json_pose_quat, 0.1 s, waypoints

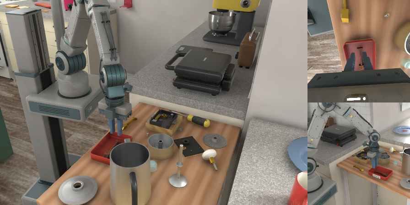R 401 -295 902, 0 0 -100, 99 -14 0, 20. Base. Camera 737 -1060 1493, -22 84 -49, 96 26 3
{"arm": {"position": [0.401, -0.295, 0.902], "rotation": [0.001, -0.755, -0.656, 0.002], "gripper": 0.020}, "base": [0.000, 0.000, 0.000]}

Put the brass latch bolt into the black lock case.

{"arm": {"position": [0.400, -0.243, 0.901], "rotation": [0.003, -0.745, -0.667, 0.002]}}
